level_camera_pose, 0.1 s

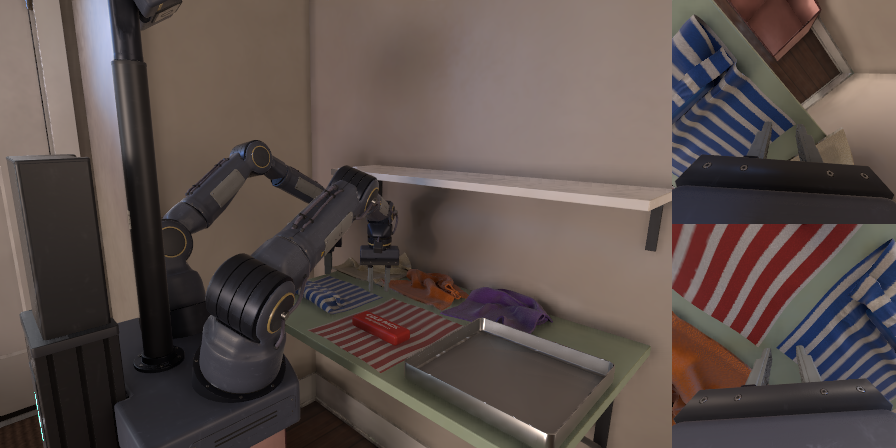R 123 454 1179, 0 100 0, -100 0 6, 35. L -28 454 1354, 0 100 0, 8 0 100, 34. Base. Camera 489, 0 22 98, 100 1 0
R531614545500600500400500506035 L493614588500600500508500600034 B500500500

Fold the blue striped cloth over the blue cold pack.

R531614545500600500400500507035 L493614589501600500507500600034
